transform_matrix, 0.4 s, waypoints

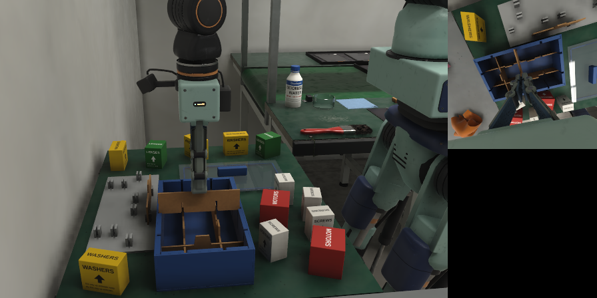R 502 174 885, 1 -1 -100, 1 -100 1, 2. Camera 530 822 1217, -10 -92 -39, -99 11 0
matrix: 1.000 0.008 0.007 0.502 0.008 -1.000 -0.011 0.174 0.007 0.011 -1.000 0.885; gripper: 0.002

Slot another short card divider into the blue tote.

matrix: 1.000 0.007 0.008 0.502 0.007 -1.000 -0.010 0.174 0.008 0.010 -1.000 0.875; gripper: 0.000
